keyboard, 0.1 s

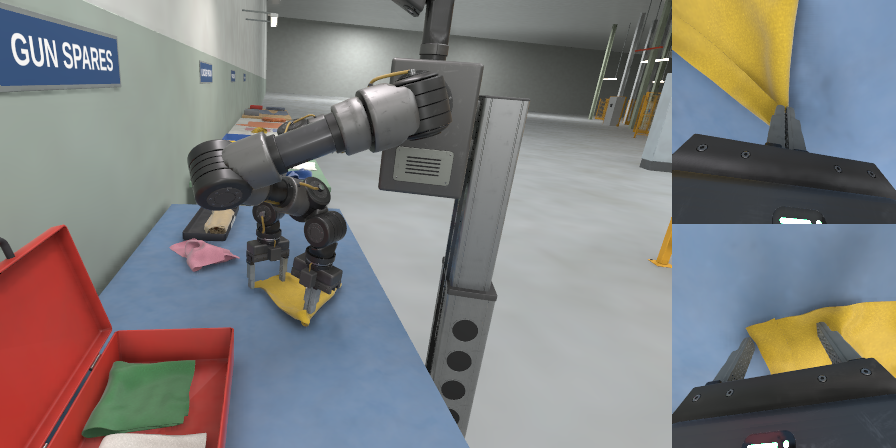R -156 537 1063, -1 100 -1, 79 1 61, 87. L -25 506 876, -12 99 8, 84 14 -53, 2. Base. Camera 1351, 2 32 95, 100 -7 0

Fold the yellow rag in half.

R> d2 f1 w1 z7 L> x2
